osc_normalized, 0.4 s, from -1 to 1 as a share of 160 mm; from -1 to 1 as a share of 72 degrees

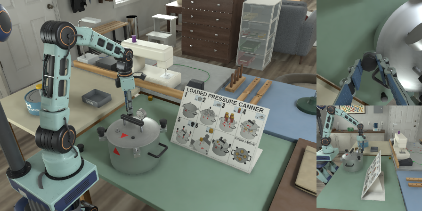R 462 24 956, 0 0 -100, -61 -79 0, 34. Base. Camera -410 -775 1692, 69 49 -53, 56 -83 -4

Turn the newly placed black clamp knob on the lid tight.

[-0.001, 0.008, 0.000, 0.001, 0.004, -0.621, 0.65, 0.000, 0.000, 0.000]
